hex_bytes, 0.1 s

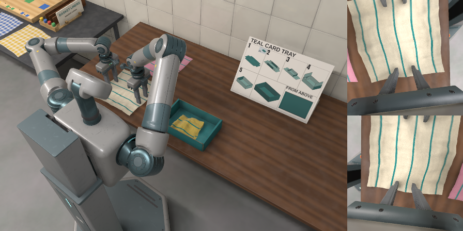R -214 1243 1165, 0 100 0, 58 0 81, 46. L -388 1243 1289, 0 100 0, -58 0 -81, 46. Base. Camera 1257, -3 77 64, 100 4 0

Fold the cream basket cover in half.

800800800800800800AF5800800800800800800B03800800800
